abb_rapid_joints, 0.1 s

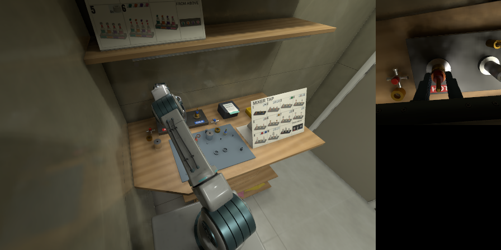R joints -14 67 -22 52 23 65 -5, 747 63 84, 0 0 -100, 0 -100 0, 27. Torso joints 609. Base. Head -17 46. Camera 1 127 772, 67 -20 -72, -29 -96 0
MoveAbsJ [-14.4,67.1,-22.4,51.8,22.8,64.8,-4.7], vmax, fine, tool0;
g_MoveTo 27.0;
Set_torso [609.2];
Set_base [0.0,0.0,0.0];
Set_head [-16.8,45.9];

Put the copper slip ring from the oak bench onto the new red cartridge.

MoveAbsJ [-14.4,67.1,-22.4,51.7,22.8,64.8,-4.7], vmax, fine, tool0;
g_MoveTo 40.0;
